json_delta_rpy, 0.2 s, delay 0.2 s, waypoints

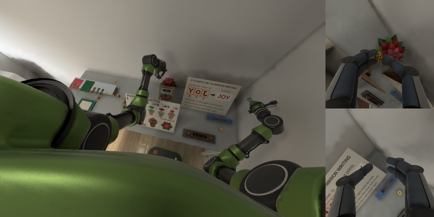R 580 -460 311, 65 -31 -70, -63 -73 -26, 29, tips 0 -24 146, 12 22 147, -12 23 147. L 694 215 256, 17 2 -99, 77 -63 12, 9, tips 0 13 144, 12 -13 146, -12 -13 146. Base. Camera 92 17 953, 41 13 -90, 29 -96 0

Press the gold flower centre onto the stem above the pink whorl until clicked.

{"right": {"position": {"x": 0.3, "y": -0.2, "z": -0.2}, "rotation": {"roll": 0.1, "pitch": 0.6, "yaw": -0.1}, "thumb": {"thumb_x": 0.0, "thumb_y": -0.1, "thumb_z": -0.2}, "index": {"index_x": 0.0, "index_y": 0.3, "index_z": -0.1}, "middle": {"middle_x": 0.0, "middle_y": 0.4, "middle_z": 0.0}}, "left": {"position": {"x": 31.1, "y": -50.5, "z": -8.1}, "rotation": {"roll": 0.6, "pitch": 6.5, "yaw": -2.0}, "grip": 0.00, "thumb": {"thumb_x": 0.0, "thumb_y": -5.9, "thumb_z": -2.6}, "index": {"index_x": 0.0, "index_y": 5.9, "index_z": -2.0}, "middle": {"middle_x": 0.0, "middle_y": 5.2, "middle_z": -1.9}}, "base": {"forward": -0.1, "left": -0.5, "turn_left": 0.0}}
